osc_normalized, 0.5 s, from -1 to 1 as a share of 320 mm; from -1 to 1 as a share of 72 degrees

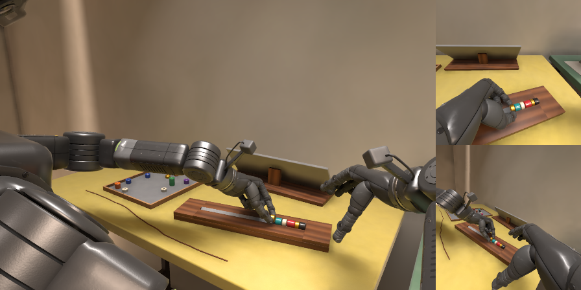R 546 -292 134, 1 58 -81, 81 47 35, 96, tips 15 -12 123, 21 106 124, 4 106 125, -13 107 122, -28 104 102. L 618 -128 39, 13 -59 -80, -97 -25 2, 6, tips 15 -31 124, 16 -60 126, 6 -43 71, -10 -40 63, -22 -39 57. Base. Camera -7 -450 407, 76 59 -27, 61 -79 0

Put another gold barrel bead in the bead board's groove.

[0.000, 0.000, 0.000, 0.000, 0.000, 0.000, -1.00, 0.000, 0.000, 0.000, 0.000, 0.000, 0.000, 0.000, 0.000, 0.000, 0.000, 0.000, 0.000, 0.000, 0.000, 0.000, 0.004, -0.011, -0.003, 0.000, 0.000, 0.000, 1.00, 0.000, 0.000, 0.000, 0.000, 0.000, 0.000, 0.000, 0.000, 0.000, 0.000, 0.000, 0.000, 0.000, 0.000, 0.000, 0.000, 0.000, 0.000]
